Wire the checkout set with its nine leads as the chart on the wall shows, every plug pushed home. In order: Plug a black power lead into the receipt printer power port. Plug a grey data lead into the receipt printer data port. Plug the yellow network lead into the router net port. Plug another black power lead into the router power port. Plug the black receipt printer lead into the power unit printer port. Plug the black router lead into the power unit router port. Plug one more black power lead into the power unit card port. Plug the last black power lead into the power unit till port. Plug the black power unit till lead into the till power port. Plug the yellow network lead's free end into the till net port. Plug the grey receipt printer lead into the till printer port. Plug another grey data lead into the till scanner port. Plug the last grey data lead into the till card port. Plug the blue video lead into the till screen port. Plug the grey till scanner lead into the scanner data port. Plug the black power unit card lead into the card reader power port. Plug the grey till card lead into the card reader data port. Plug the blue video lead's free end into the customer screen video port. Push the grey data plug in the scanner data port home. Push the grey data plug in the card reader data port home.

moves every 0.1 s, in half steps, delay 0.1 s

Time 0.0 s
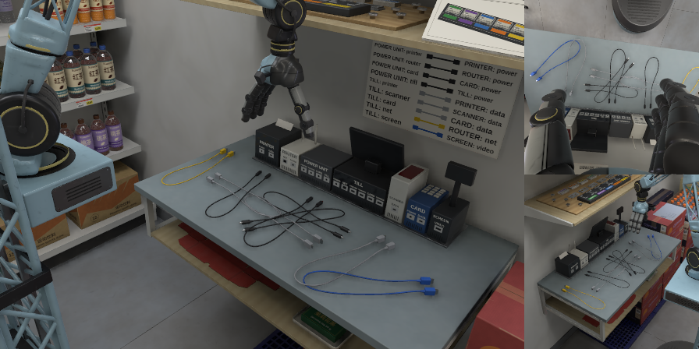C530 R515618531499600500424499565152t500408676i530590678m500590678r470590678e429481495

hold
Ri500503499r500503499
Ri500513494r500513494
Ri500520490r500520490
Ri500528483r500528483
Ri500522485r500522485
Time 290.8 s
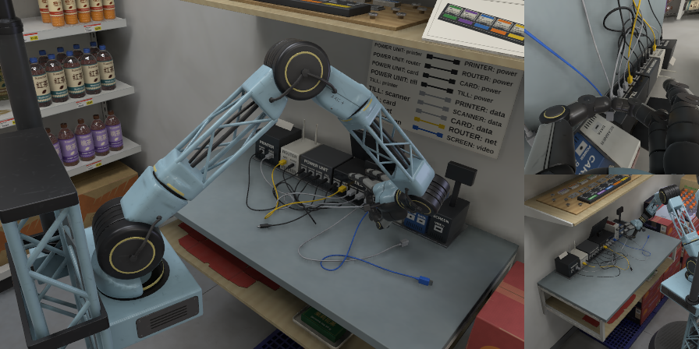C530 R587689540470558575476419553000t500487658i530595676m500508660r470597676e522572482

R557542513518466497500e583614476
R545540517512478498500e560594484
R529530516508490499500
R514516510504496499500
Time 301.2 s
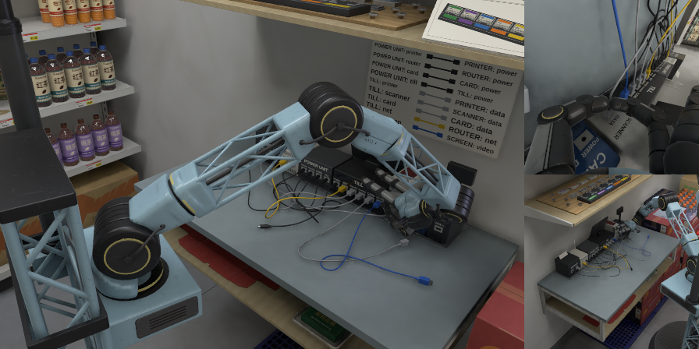C530 R603701548465560572454422542000t500484658i530626655m500506659r470627655e538592477

R512500510509496509500
R512502510513490516500
R512500510516488522500
R509498509513490518500
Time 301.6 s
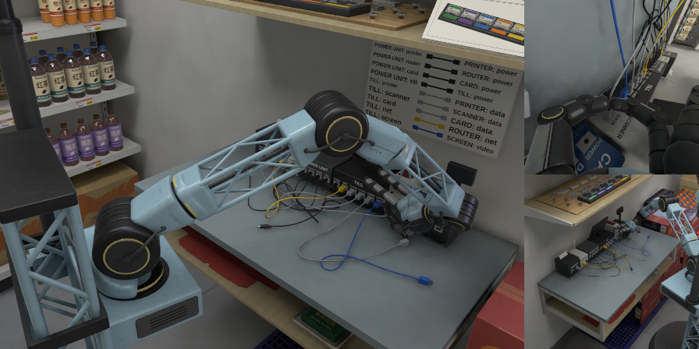C530 R604701548459551576460416535000t500484658i530626655m500506659r470627655e541596475

R507498507
R506496509500498500500
R506496511495500495500
R506498511495500493500
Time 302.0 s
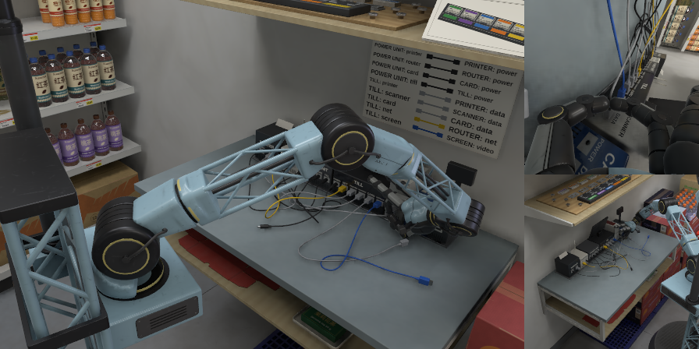C530 R604701548454547575463413532000t500485658i530626655m500507659r470627655e545603474

hold
hold
R503496508495498495500t500502500i500498501m500506501r500498502
R501496504488500490500t500498500m500510501
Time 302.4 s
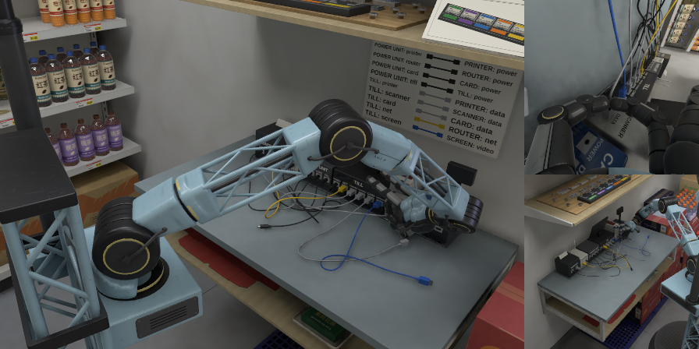C530 R604701548456550574461414534000t500485658i530626655m500507659r470627655e544601474

R496496503481502485500t500494500i500499501m500515501
R496494501475502482500t500489500m500514500
R496494499470504478500t500488500m500508500
R495492497470504478500t500493500m500503500
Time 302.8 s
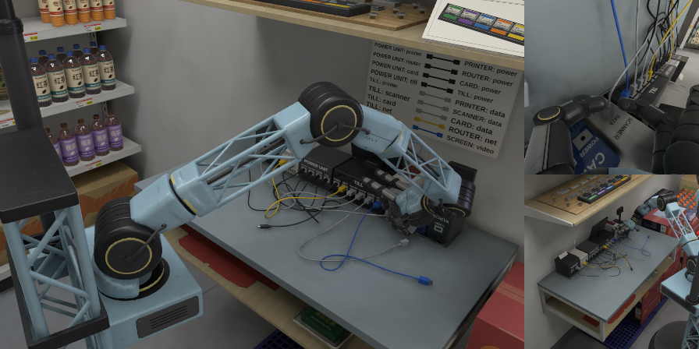C530 R604701548463565567453425547020t500478658i530625656m500521660r470625657e538592479

R496486490472504480500t500499500
R502480486475504482500
R503468479479502485500e454454528
R500458474482502489500
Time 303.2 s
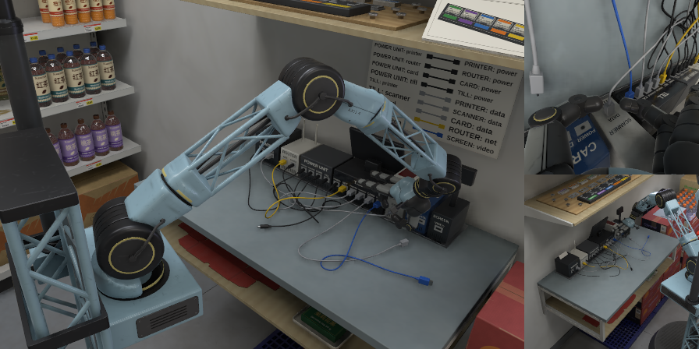C530 R604698546475580554446442561025t500474658i530625657m500523660r470625657e528580485

R490458465483506495500
R477466459484512499500
R455488459480520503500
R435506460474526504500
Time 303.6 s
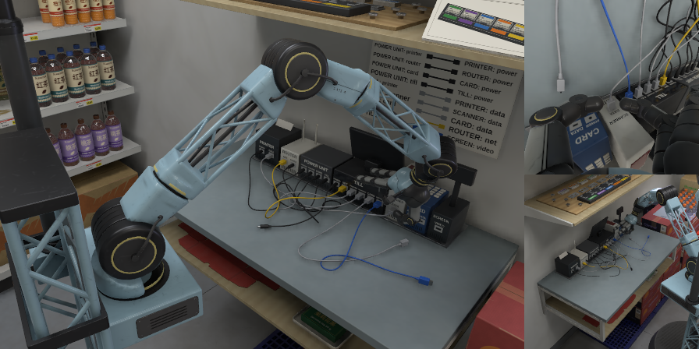C530 R601691538481587545449452571025t500475658i530625657m500523660r470625657e519570487

R425514459474530504500
R424512457476532502500e429450526
R426510455478534500500
R426508457480534499500
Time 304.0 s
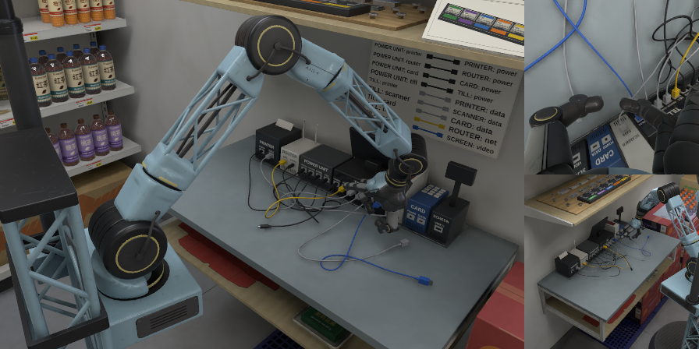C530 R585694528489594533469465588025t500475658i530625657m500523660r470625657e505559491

R426510455482536499500
R426512455484536499500
R424514457486534498500
R422512456486534498500e436470506
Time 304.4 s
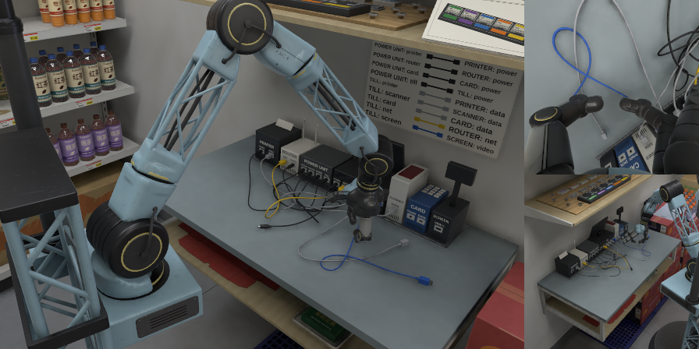C530 R569696518498597524494476597025t500475658i530625657m500523660r470625657e491550492

R422508454488534500500e436472504
R422506456488532502500
R430508457490528502500
R441514463492522501500
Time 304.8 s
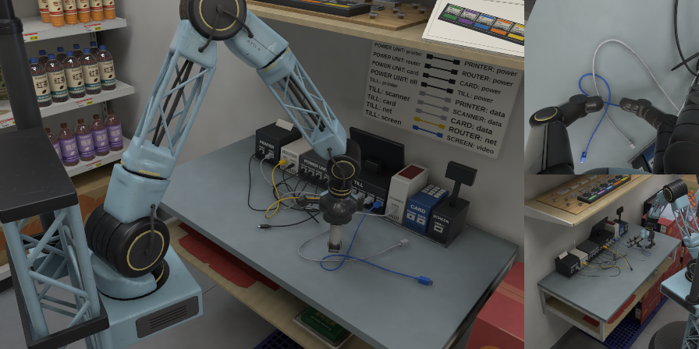C530 R553698508503599516518484597025t500475658i530625657m500523660r470625657e477543491

R462522478494514503500
R482526491496508503500
R495518497
R498506498
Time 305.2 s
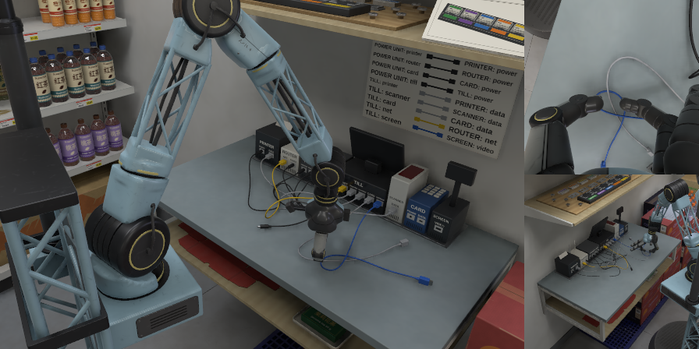C530 R546703504503599512528488595025t500475658i530625657m500523660r470625657e474542491

hold
hold
R494504503
R485510505
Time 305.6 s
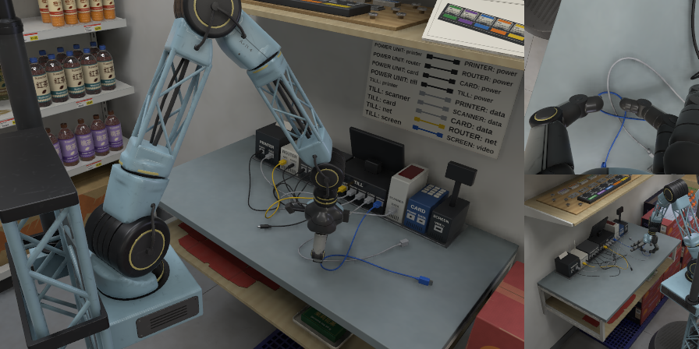C530 R546703504503599512527488595025t500475658i530625657m500523660r470625657e475542491

R477520506
R472526504
R478532503
R484532503
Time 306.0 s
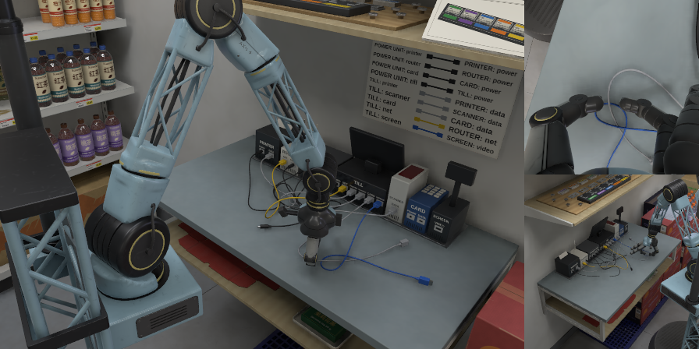C530 R541708505503599512527488595025t500475658i530625657m500523660r470625657e475542492

R492528501
R498518500500500498500e510508513
R500508500e502506512
Re501502504
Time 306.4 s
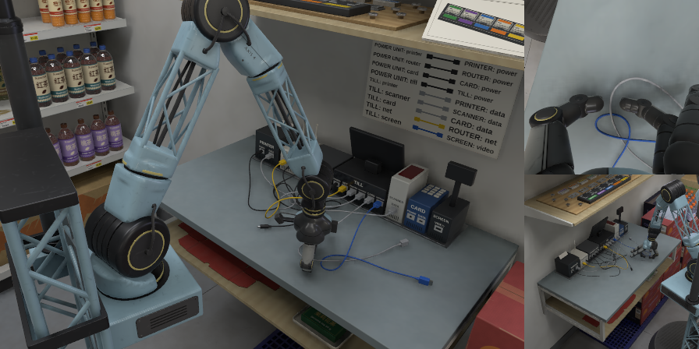C530 R539713505504599511528488595024t500476657i530625657m500523660r470625657e478545494

hold
R500504502
Rt500501501m500498500
Rt500504501m500495500
Rm500495500
Rt500503501m500495500
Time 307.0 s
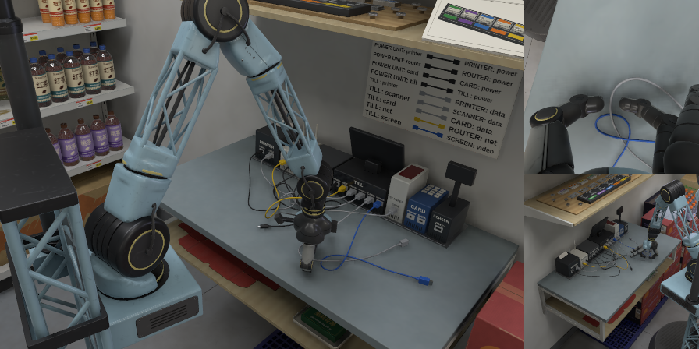C530 R539713505504599511528488595021t500477657i530625657m500521660r470625657e478545495

Rt500502501m500495500
Rt500502501m500495500
Rt500503501m500495500
Rt500503501m500495500
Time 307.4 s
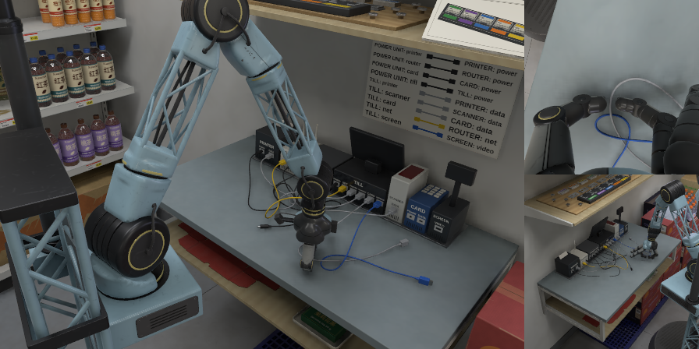C530 R539713505504599511528488595011t500480657i530625657m500515660r470625657e478545495

Rt500503501m500495500
Rt500503501m500495500
Rt500503501m500496500
Rt500504501m500497500
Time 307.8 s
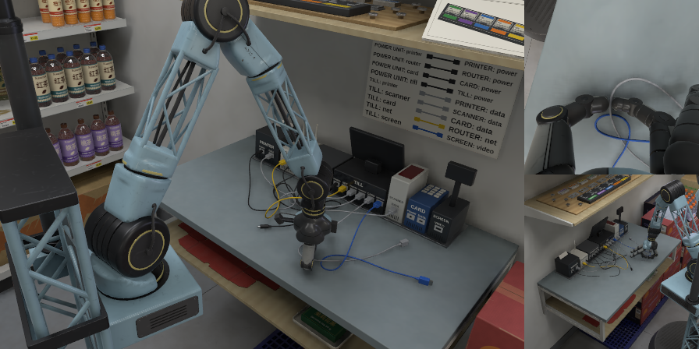C530 R539713505504599511528488595002t500484657i530625657m500509660r470625657e478545495

Rt500504501m500495500
R500498500t500504500
R500496500t500504500m500495499
Rt500502499m500495497r500499501
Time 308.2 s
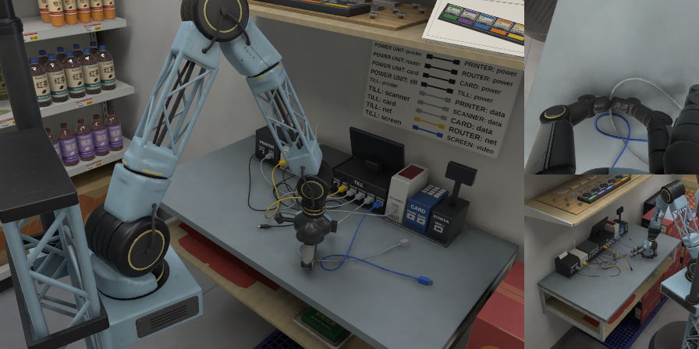C530 R539713505504599511527488595000t500487659i530625657m500507662r470625657e478545494

Rt500504497i500497503m500492494r500496503
Rt500506496i500493506m500489493r500492507
Ri500492506r500492506
R498498500i500492506r500492506
R489492496i500492506r500492506
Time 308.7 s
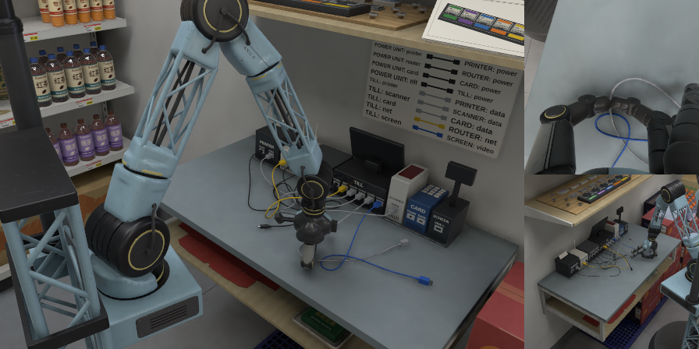C530 R539712505504599512527488595000t500487659i530617663m500507662r470617664e478544494

R478486491i500492505r500492505
R465488483i500492505r500492505
R456496481i500492505r500492505
R463506484i500492505r500492505
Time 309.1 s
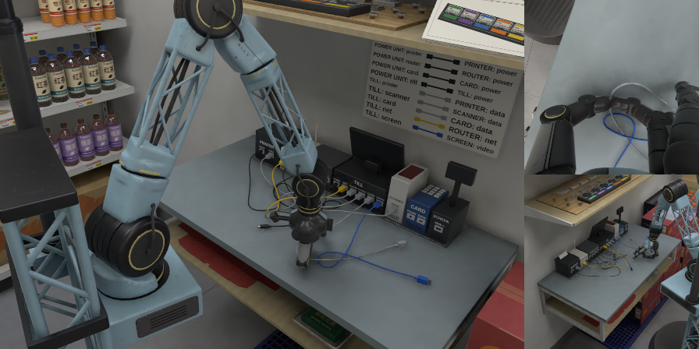C530 R535710504504599512527488595000t500487659i530609669m500507662r470608669e474542491

R476510490i500492505r500492505
R489508494i500493504r500494503
hold
hold
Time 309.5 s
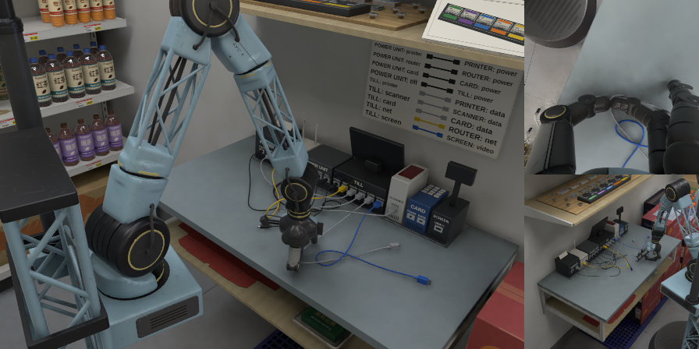C530 R529712501504599512528488595000t500487659i530599675m500507662r470600674e473541489

Ri500498500r500497501
Rr500496502
R501502504t500504497i500503498m500492495r500500499
R502502512t500497498i500514492m500502497r500513493
R505502515t500489499i500518489m500513498r500520487
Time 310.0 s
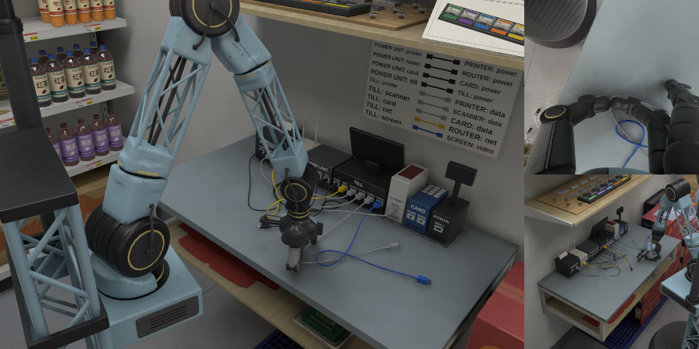C530 R529712501504599512528488595000t500487659i530597675m500507662r470598675e473541489

R505502515t500488500i500517490m500516499r500516490
R504502510t500489500i500514490m500514500r500515489
Rt500494500i500511491r500510492
R500494500t500498500
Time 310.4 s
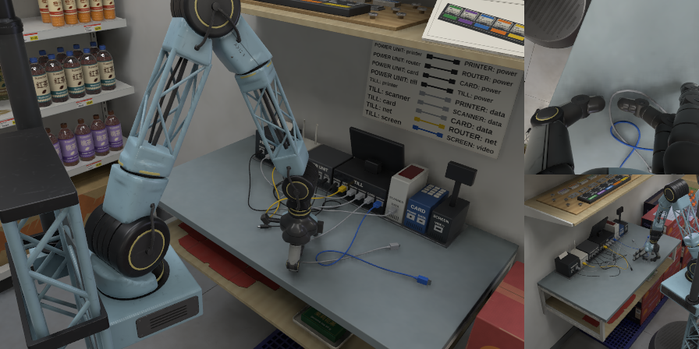C530 R530712504504599511528488595021t500477658i530619662m500521660r470618662e474542491

R500484500i500505496
R500472500r500504496
R500464500i500505496r500503497
R500462500i500504496
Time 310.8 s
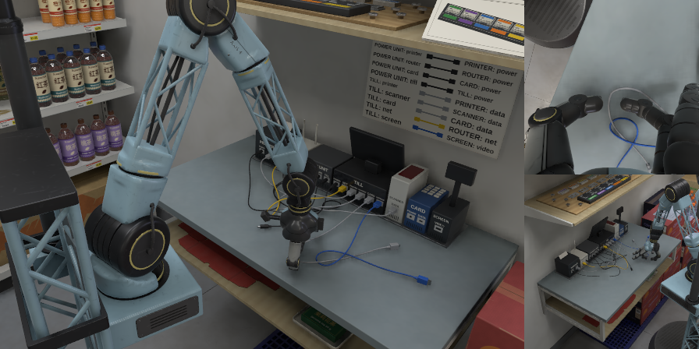C530 R530708504504599512527488595026t500474658i530622660m500524660r470621660e469539489

R502464500
R500476500r500503497
R500490500
Rr500503497
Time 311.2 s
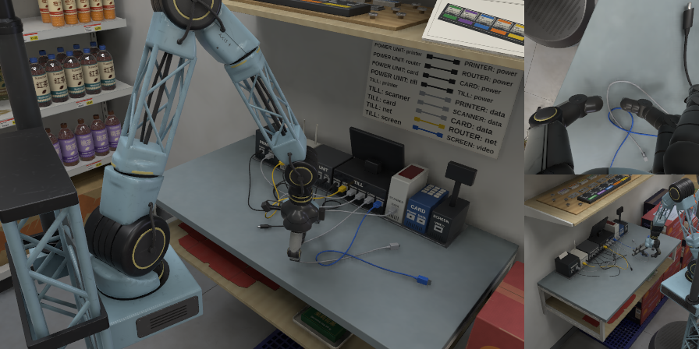C530 R530702504504599512527488595026t500474658i530624657m500524660r470620661e465537486

Rr500503497
Rr500506495
R500488500500504502500m500499500r500505496
R501470504500510502500
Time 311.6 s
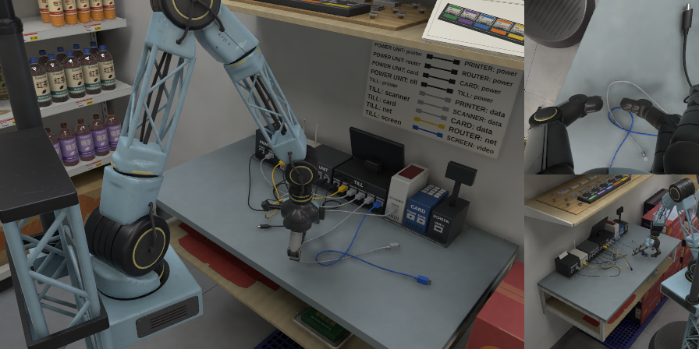C530 R530702504503599512528488595026t500474658i530625657m500524660r470620661e464537486

R500458514499522504500r500503497e462490500
R500458528499540506500
R500466538499552508500r500502498
R499474543499556508500
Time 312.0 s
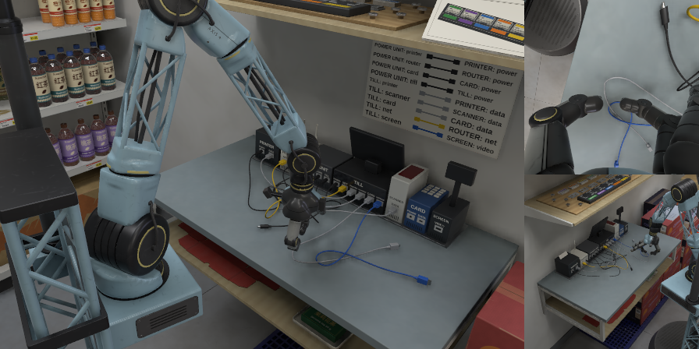C530 R530694507502599511544489589025t500474658i530625657m500523660r470623658e458535486

R495480545499558506500
R489486546499558504500
R485486545498558502500e465506534
R483488545496558501500
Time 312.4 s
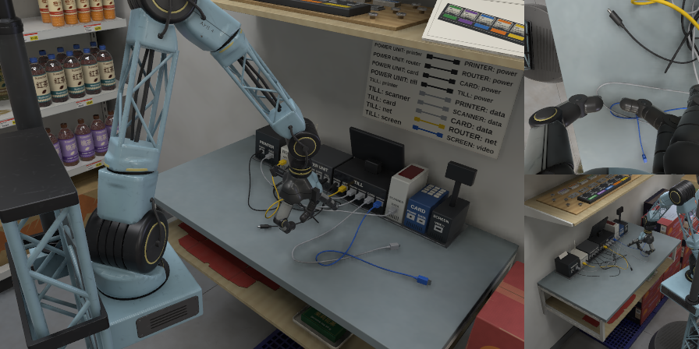C530 R529690517502600509578493562025t500474658i530625656m500523660r470624657e452536491

R479492548496556499500
R477494544494556499500
R474498541494556499500
R472502541493556497500e444524558
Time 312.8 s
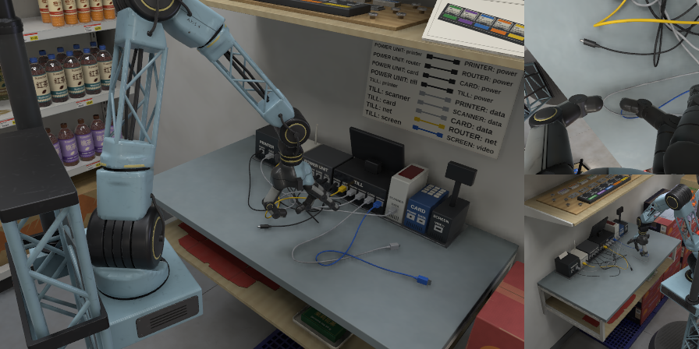C530 R525688526505600504597495524025t500474658i530625656m500523660r470624657e443538499

R472506541495556497500e441530562
R470510539497558496500
R471514535497558494500
R471518531495556493500
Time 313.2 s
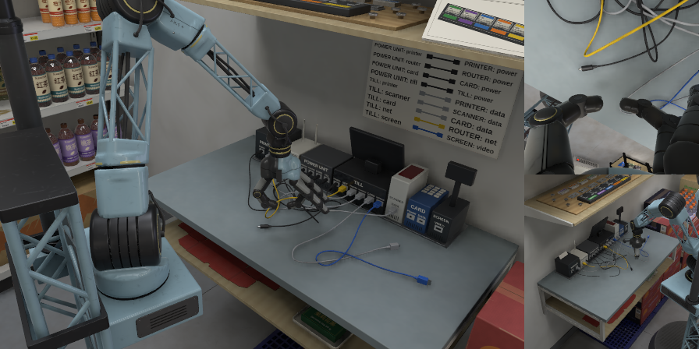C530 R519689534507600497598493481025t500474658i530625656m500523660r470624657e431544512

R470518529497556492500
R470520529497556492500
R470520525497558492500
R470520525497558492500e435564561
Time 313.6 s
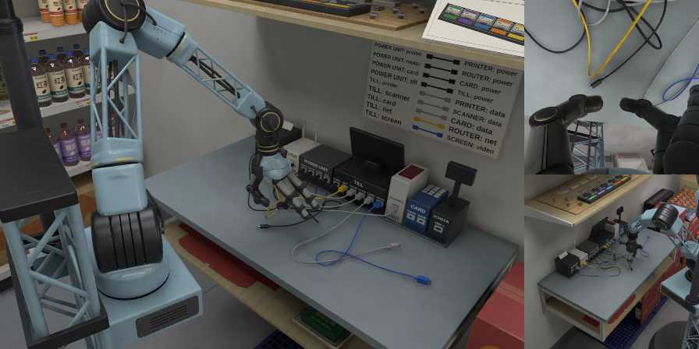C530 R513693541509599490581487442025t500474658i530625656m500523660r470624657e417554525

R471524523497552492500
R475530518497546494500
R482534511497536496500
R489534506500520498500
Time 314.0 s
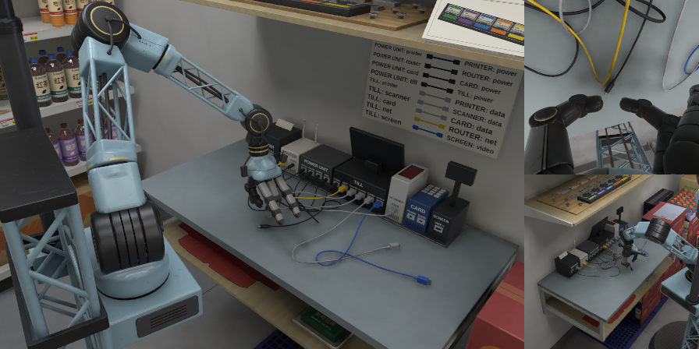C530 R506699546509598483548480414025t500474658i530625656m500523660r470624657e404570540

R494524503500508498500
R498512500500502500500
R500502500
hold
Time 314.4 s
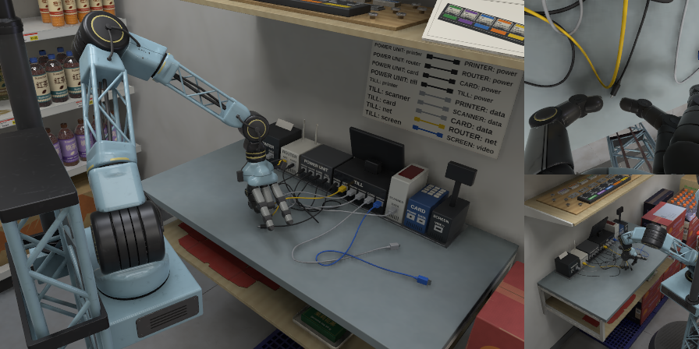C530 R505703546509598481542479412025t500474658i530625656m500523660r470624657e403572542

hold
hold
R503510493500502500500
R508520487500506500500
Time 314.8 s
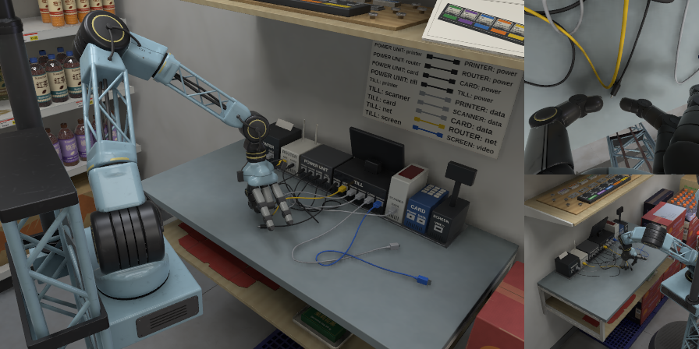C530 R505703546509598482542480412025t500474658i530625656m500523660r470624657e404572542

R512530484500512500500
R516536485500516500500
R523532490500518500500e525534532
R528524498500518500500
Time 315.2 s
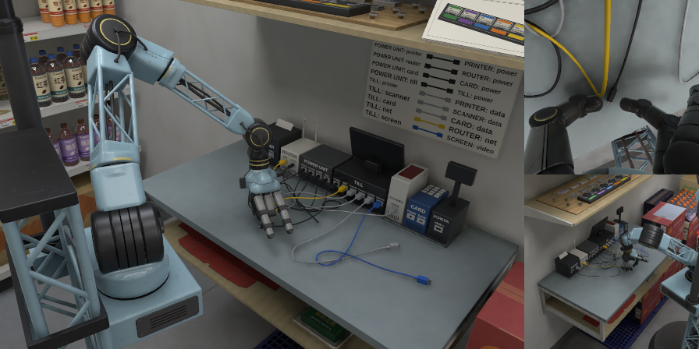C530 R507709543507598481535479409025t500474658i530625656m500523660r470624657e408575546

R527514502500514500500
R520510501
R512506498500502500500
R504506499
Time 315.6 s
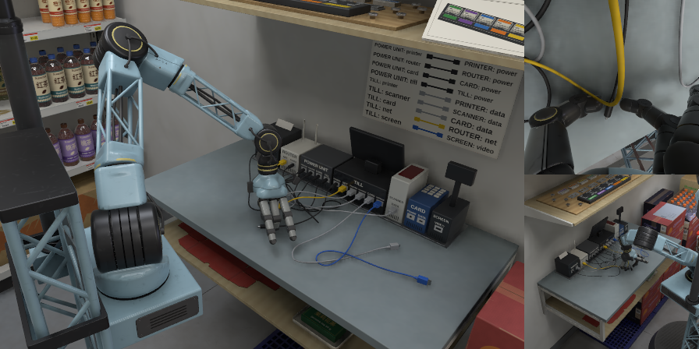C530 R513712543505598480526480406025t500475657i530625656m500523660r470624657e413580550

hold
hold
Rt500501501m500499500
Rt500504501m500496501
hold
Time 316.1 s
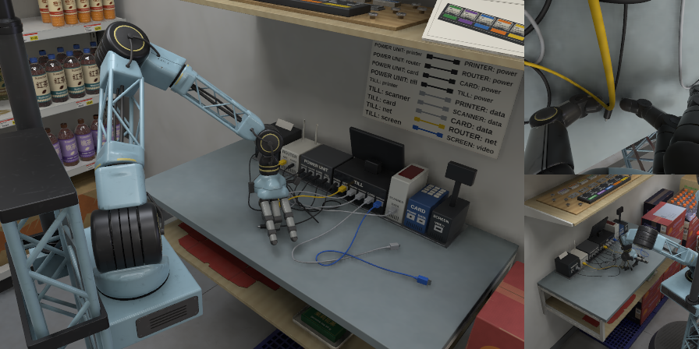C530 R513712543505598481526480405022t500476657i530625656m500522660r470624657e414580550

Rt500504500m500495500
Rt500504501m500495500
Rm500495500
Rt500503500m500495500
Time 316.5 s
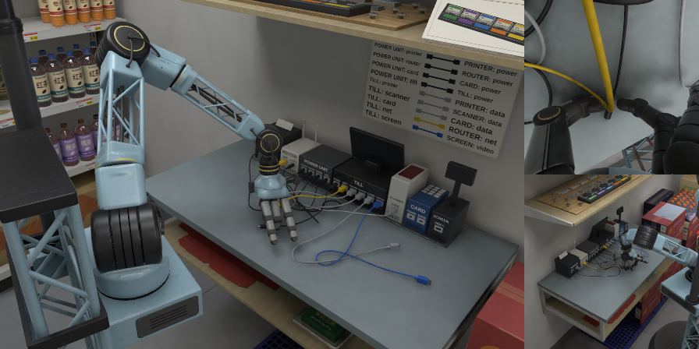C530 R513712544505598481525480405014t500480658i530625656m500517660r470624657e414580550

Rt500504500m500495500
Rt500504500m500495500
Rt500504500m500495500
Rt500504500m500495500
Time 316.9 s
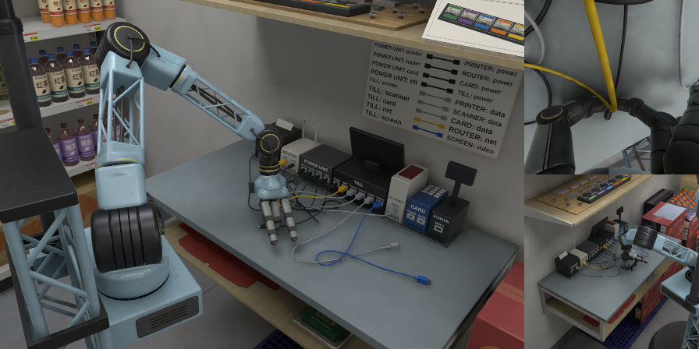C530 R513713543505598481525480405004t500483658i530625656m500511660r470624657e414580550

Rt500504500m500495500
Rt500504500m500495499
Rt500502499i500499501m500495497r500499501
Rt500503498i500496504m500493496r500496503
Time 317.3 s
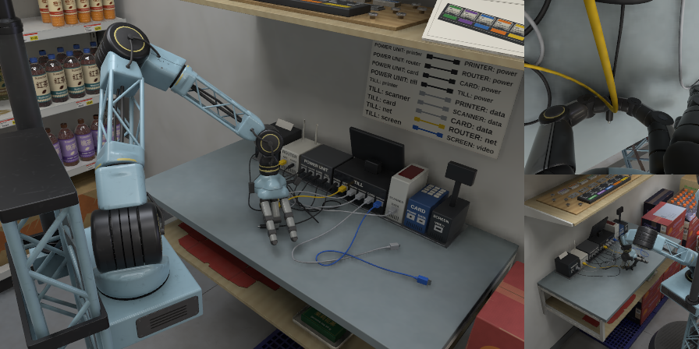C530 R513713543505598480525480405000t500486658i530625657m500508661r470624657e414581551

R500498498i500494505r500495504
R500492498i500494505r500494505
R500484500t500504498m500493496r500495504
R498476500i500495503m500492496r500495504
